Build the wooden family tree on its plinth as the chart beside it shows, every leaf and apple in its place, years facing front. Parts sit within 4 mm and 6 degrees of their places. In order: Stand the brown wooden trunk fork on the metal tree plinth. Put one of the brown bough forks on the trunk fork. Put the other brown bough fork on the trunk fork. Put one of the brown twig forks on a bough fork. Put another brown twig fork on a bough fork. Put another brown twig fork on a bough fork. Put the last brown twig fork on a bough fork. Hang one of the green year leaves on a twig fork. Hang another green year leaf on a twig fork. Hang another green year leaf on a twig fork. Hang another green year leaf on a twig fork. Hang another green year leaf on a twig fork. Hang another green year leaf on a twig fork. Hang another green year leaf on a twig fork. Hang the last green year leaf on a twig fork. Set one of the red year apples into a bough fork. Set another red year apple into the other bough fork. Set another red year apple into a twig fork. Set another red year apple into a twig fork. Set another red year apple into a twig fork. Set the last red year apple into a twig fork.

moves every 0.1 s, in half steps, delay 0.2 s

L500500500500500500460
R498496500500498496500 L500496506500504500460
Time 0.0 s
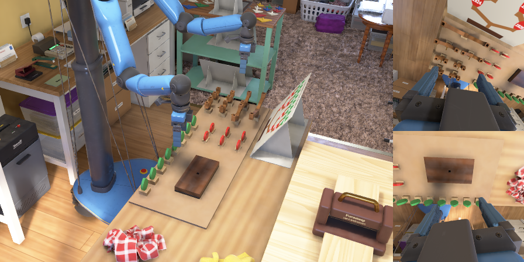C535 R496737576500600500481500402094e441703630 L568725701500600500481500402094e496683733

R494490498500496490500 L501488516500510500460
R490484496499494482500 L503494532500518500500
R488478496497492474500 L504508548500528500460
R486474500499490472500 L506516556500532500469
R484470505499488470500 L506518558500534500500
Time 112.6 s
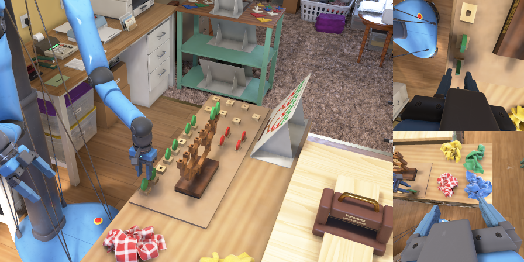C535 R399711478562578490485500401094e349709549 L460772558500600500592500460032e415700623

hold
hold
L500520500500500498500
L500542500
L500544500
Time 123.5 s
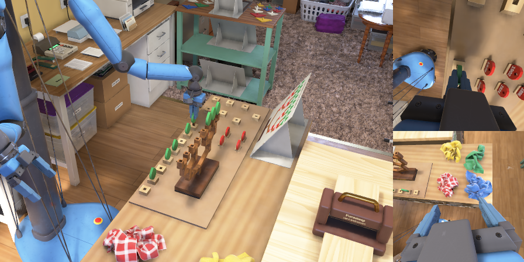C535 R399711478562578490485500401094e349709549 L510774670500600500592500460009e431700661

L488438436498500502500
L487442420496500502500
L487444414496500504500
L489446414496500504500
L497446412494500502500
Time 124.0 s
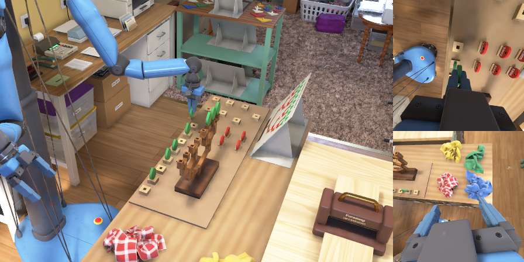C535 R399711478562578490485500401094e349709549 L507758654500600498592499460009e427702656

L503446412
L507448412496500502500
L511448410496500504500
L515450410496500502500
L517450412496500502500
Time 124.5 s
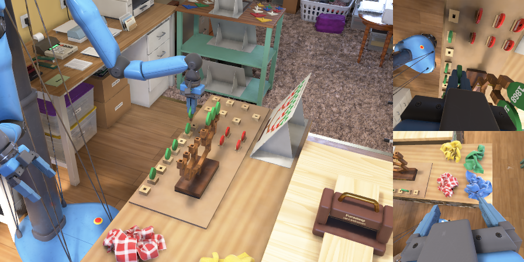C535 R399711478562578490485500401094e349709549 L507741627498600494592500460009e432699648

L517450412496500502500
L519450413496500502500
L521454419496500502500
L520458425496500500500
L516466438496500500500
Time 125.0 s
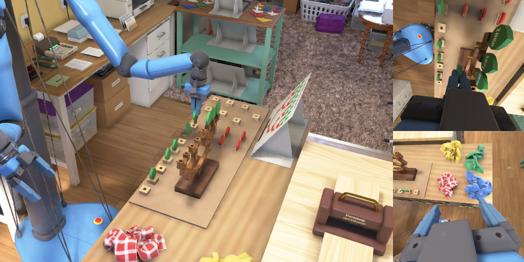C535 R399711478562578490485500401094e349709549 L512729605496600492592500460009e443690636

L511474456
L507486476
hold
hold
hold
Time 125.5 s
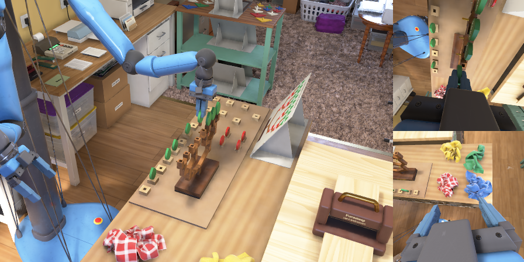C535 R399711478562578490485500401094e349709549 L515722593496599490592500460009e448685631

hold
L510504494
L520510491
L516516493
L508518494
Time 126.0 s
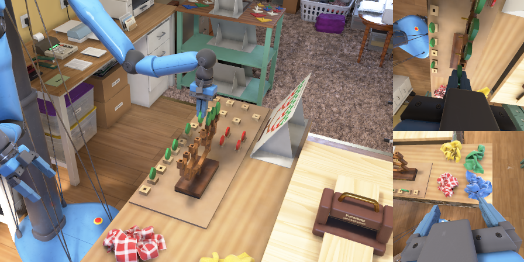C535 R399711478562578490485500401094e349709549 L517723592496599490592500460009e449683630

L500516496
L498514496502500500500
L496514494506500498500
L496514492506500496500
L496518492506500496500
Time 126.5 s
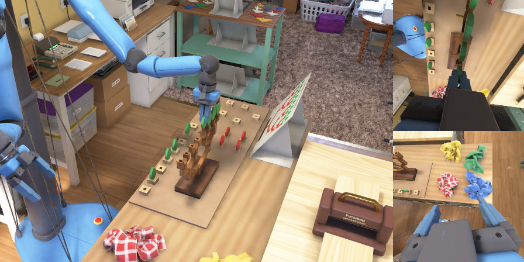C535 R399711478562578490485500401094e349709549 L518728590496599491592500460009e449682629

L496516494506500498500
L498508496
hold
hold
hold
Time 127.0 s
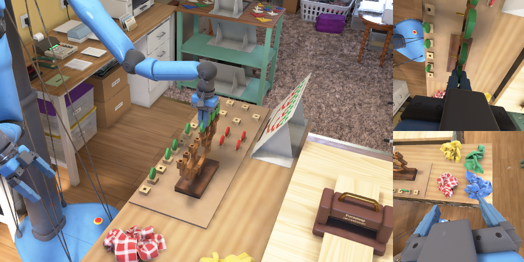C535 R399711478562578490485500401094e349709549 L518731589498600495592500460009e448683627

hold
L498500500500500500523
hold
hold
hold
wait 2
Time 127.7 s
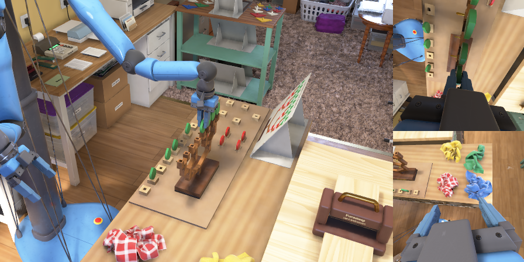C535 R399711478562578490485500401094e349709549 L517731589498600495592500460029e448683627

L500488500
L500468502
L500450504500500498500
L498438508500500496500
L489452518496498490500
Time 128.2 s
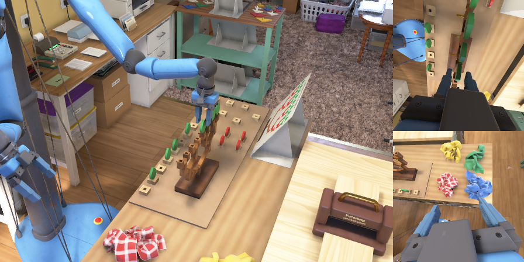C535 R399711478562578490485500401094e349709549 L518723589499600495592499460032e449682627

L477482531491498480500
L469510543489500472500
L464522549489500470500
L458536551493500474500
L456552551497500482500
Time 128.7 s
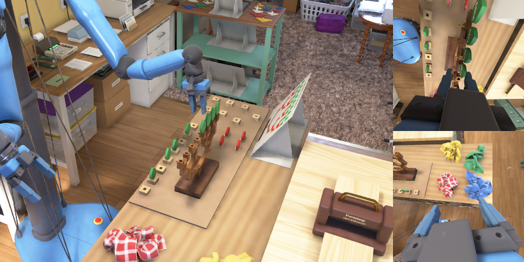C535 R399711478562578491485500401094e349709549 L510722600522597487589475462032e434696636

L458568547
L461578545504500504500
L463582541508500512500
L463584539509498516500
L463586537509498520500
